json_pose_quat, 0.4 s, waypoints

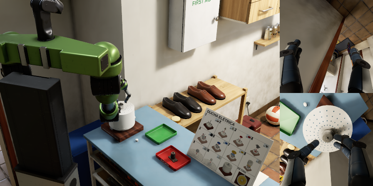R 619 -46 1085, 5 1 -100, -26 97 -1, 38, tips 0 -28 145, 12 27 146, -12 27 147. L 532 686 1112, 33 34 -88, -94 6 -33, 126, tips 0 75 145, 12 -74 147, -12 -74 147. Base. Camera -994 -765 2129, 82 30 -49, 34 -94 -2
{"right": {"position": [0.619, -0.046, 1.085], "rotation": [0.024, -0.129, 0.991, 0.000], "gripper": 0.038, "thumb": [0.000, -0.028, 0.145], "index": [0.012, 0.027, 0.146], "middle": [-0.012, 0.027, 0.147]}, "left": {"position": [0.532, 0.686, 1.112], "rotation": [0.247, -0.685, 0.686, 0.004], "gripper": 0.126, "thumb": [0.000, 0.075, 0.145], "index": [0.012, -0.074, 0.147], "middle": [-0.012, -0.074, 0.147]}, "base": [0.000, 0.000, 0.000]}

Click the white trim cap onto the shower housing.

{"right": {"position": [0.575, -0.114, 1.107], "rotation": [0.032, -0.164, 0.986, -0.010], "gripper": 0.029, "thumb": [0.000, -0.024, 0.145], "index": [0.012, 0.024, 0.146], "middle": [-0.012, 0.022, 0.147]}}
